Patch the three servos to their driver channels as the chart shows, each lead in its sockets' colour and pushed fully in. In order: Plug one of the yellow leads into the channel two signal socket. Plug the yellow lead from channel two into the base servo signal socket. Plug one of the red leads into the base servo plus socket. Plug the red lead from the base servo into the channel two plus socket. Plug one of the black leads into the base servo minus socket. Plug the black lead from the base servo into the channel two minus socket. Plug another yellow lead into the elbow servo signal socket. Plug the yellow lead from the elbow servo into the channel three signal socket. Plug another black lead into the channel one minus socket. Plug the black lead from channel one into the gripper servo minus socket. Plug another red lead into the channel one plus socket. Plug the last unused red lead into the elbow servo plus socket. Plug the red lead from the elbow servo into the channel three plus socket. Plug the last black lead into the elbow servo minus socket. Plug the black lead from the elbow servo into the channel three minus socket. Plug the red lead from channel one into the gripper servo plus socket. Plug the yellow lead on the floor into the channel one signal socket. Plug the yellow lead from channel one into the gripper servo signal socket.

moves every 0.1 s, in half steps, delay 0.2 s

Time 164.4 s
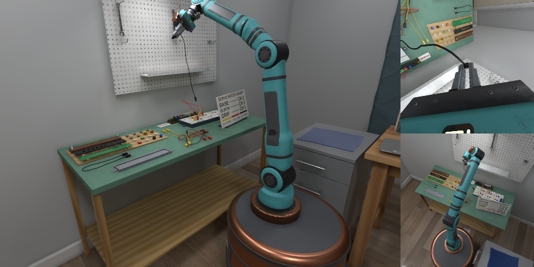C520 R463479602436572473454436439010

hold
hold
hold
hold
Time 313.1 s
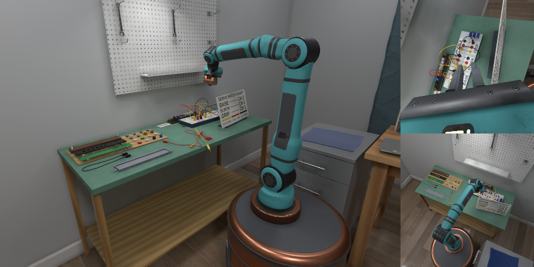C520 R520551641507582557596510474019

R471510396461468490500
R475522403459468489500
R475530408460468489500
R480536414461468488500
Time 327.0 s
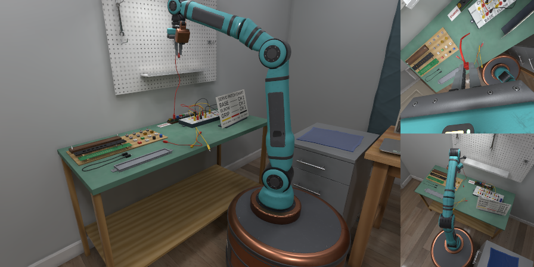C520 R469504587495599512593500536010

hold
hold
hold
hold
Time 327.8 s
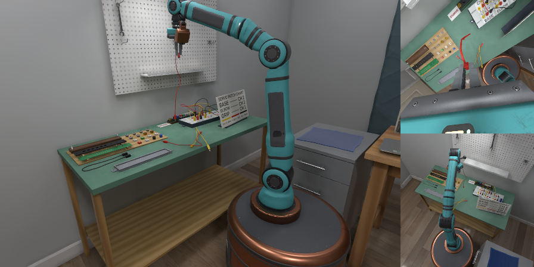C520 R469504587495599512593500536010

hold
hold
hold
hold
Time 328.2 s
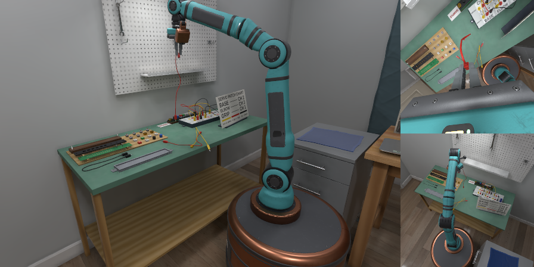C520 R469504587495599512593500536010

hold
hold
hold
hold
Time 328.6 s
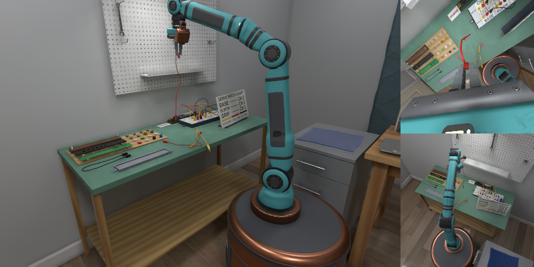C520 R469504587495599512593500536010

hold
R495500492504502501500
R486508482508506501500
R473536470516512502500
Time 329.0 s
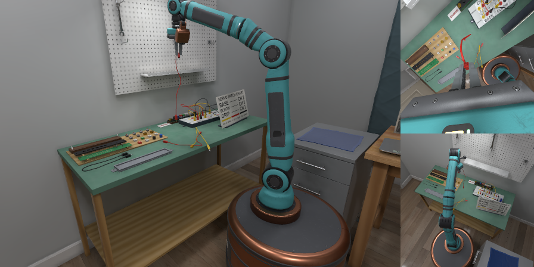C520 R469504587495599513593500536010

R463566461525516503500
R458594457530522504500
R455612458534524505500
R455622468536524506500
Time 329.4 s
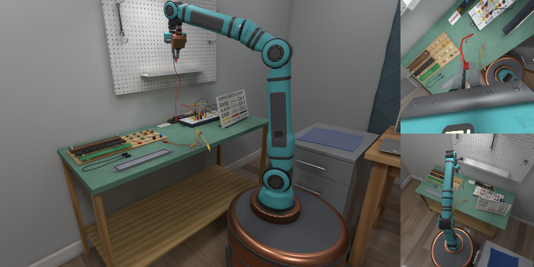C520 R463513581496597524596497528010

R457628481535524507500
R457632499534524505500
R459634515533524506500
R462634529532522504500
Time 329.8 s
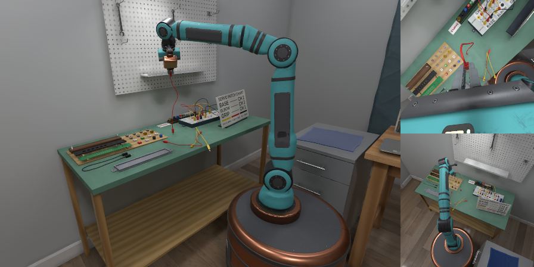C520 R456533578498590543599496513010

R466632541530520505500
R466628550528518504500
R470624559526518505500
R473624568524516504500
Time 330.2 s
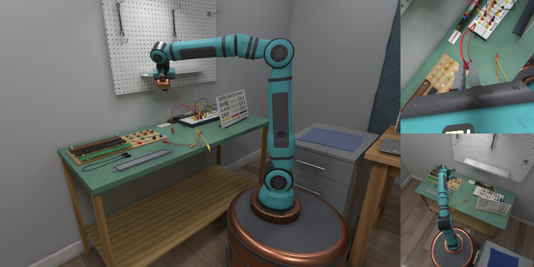C520 R450555583502582558600497500010

R479620576520514504500
R489614586516510501500
R503604598512508501500
R522586611
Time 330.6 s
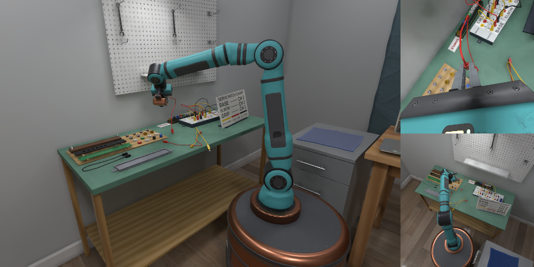C520 R445575595506574567600499492010

R542566619
R559542623
R573522624
R583502623
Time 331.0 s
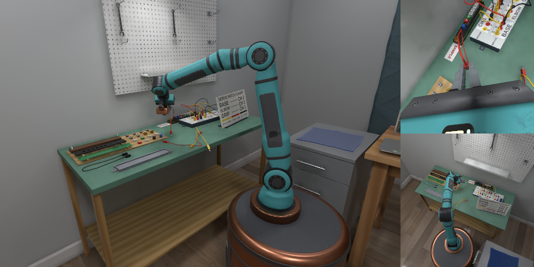C520 R450587613508572569599500490010

R591488620
R593480620
R595478620
R595482620
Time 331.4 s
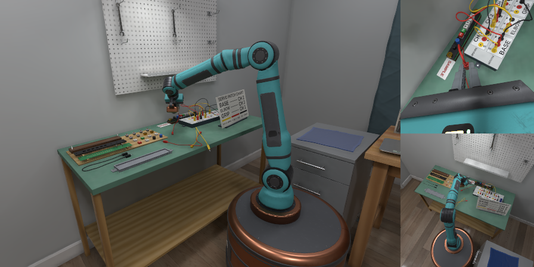C520 R463588632507572569599500490010

R593490618
R584516605
R568544588
R545574560
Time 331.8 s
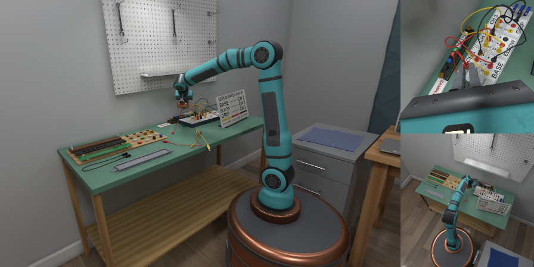C520 R477587651507572569599500490010

R525590534
R511588513
R504572502
R502548498
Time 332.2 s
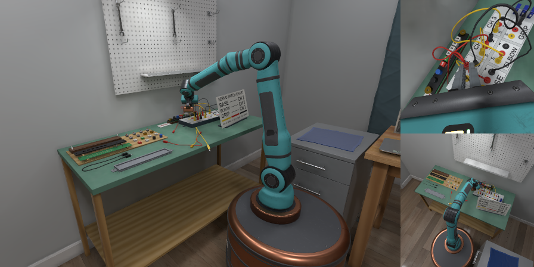C520 R482600659507572569599500490010

R502528498
hold
hold
hold
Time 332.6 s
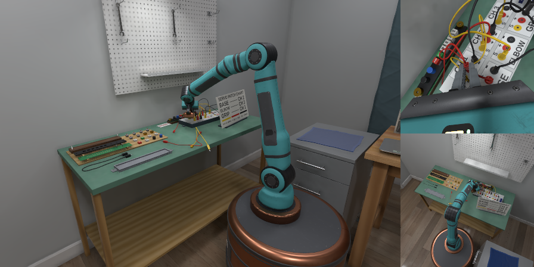C520 R482607659507572569599500490010

hold
hold
hold
hold
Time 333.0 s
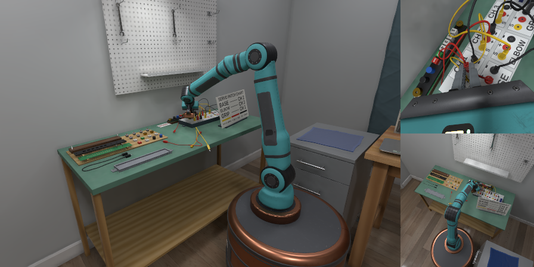C520 R482607659507572569599500490010

hold
hold
hold
hold
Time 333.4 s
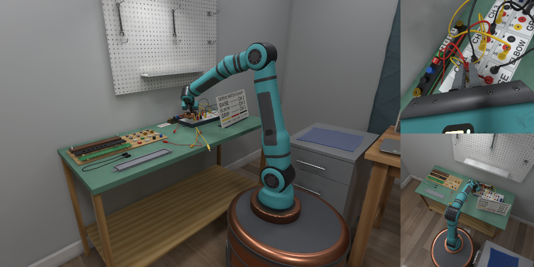C520 R482607659507572569599500490010

hold
hold
R491496493500500500490
R481492486
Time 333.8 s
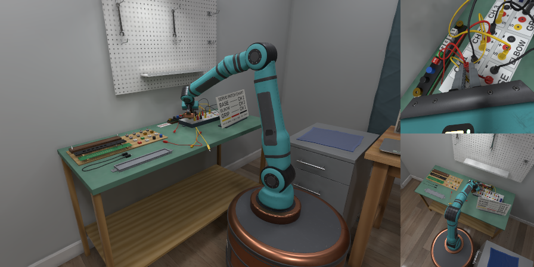C520 R482607659507572569599500490010

R474490480
R472488480
R481492486
R491494493
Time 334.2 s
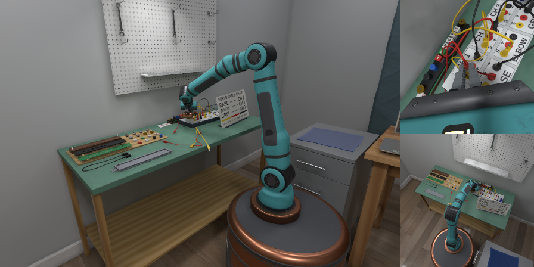C520 R479606657508572569599500489010

R506500503
R521504512
R528506516
R528506516
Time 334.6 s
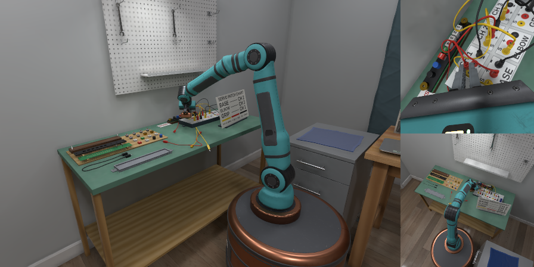C520 R478606656507572569599500490010

R521502512
R515500507
hold
hold
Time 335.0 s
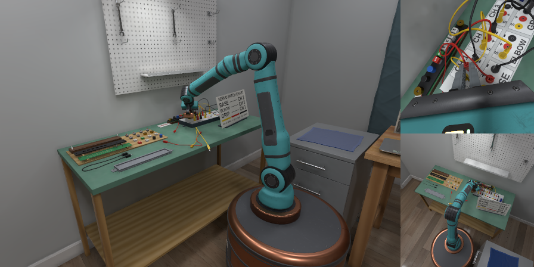C520 R482607659507572569599500490010

hold
hold
hold
hold
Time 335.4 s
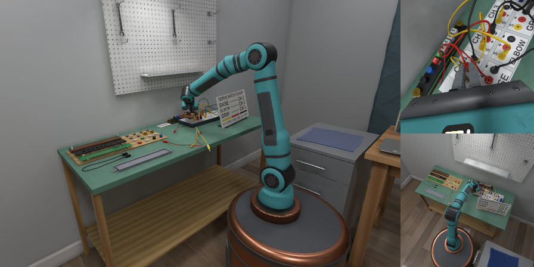C520 R482607659507572569599500490010

hold
R500498500
R500500502498500500500
R500504504496500500500
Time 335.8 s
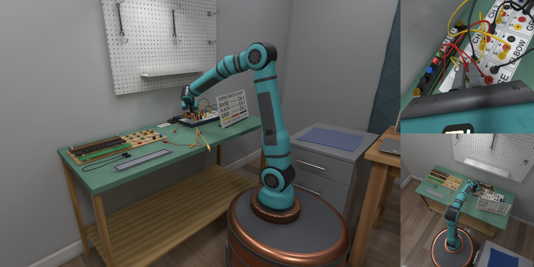C520 R482607659507572569599500490010

R500508502
R502510500
R502512500498500502500
R502514500
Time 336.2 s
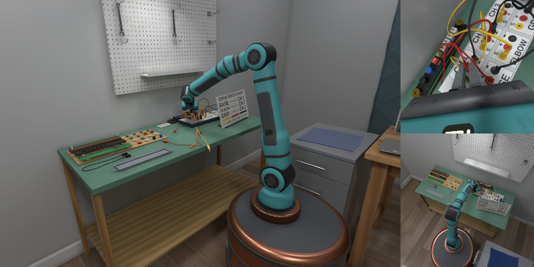C520 R482608659507573568599500490010

R502514500
R500516500500500500500
R500518500
R500518500
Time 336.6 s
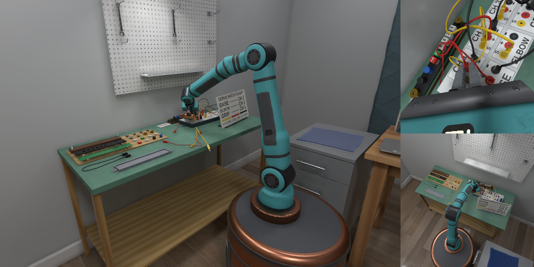C520 R482610659507573568599500490010

R500520500
R500524500
R500526500
R500526500
